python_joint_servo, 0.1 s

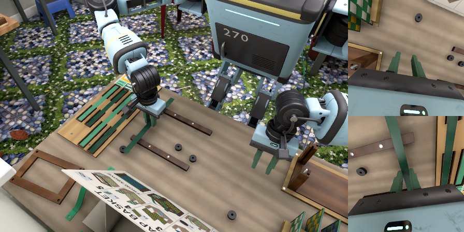R joints 113 42 -107 109 81 -72 69, 460 -191 44, 0 0 -100, 0 -100 0, 18. L joints 98 51 -80 125 62 -89 77, 460 214 111, 27 2 -96, 7 -100 0, 30. Torso joints 403. Base. Camera 881 183 758, -53 -34 -78, -54 84 0
right.servo_j([1.977, 0.732, -1.872, 1.909, 1.407, -1.264, 1.207])
right.gripper.move(0.018)
left.servo_j([1.704, 0.896, -1.395, 2.185, 1.084, -1.555, 1.335])
left.gripper.move(0.030)
torso.move(0.403)
base.move(0.000, 0.000, 0.000)

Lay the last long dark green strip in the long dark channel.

right.servo_j([2.005, 0.811, -1.866, 1.869, 1.451, -1.273, 1.080])
right.gripper.move(0.014)
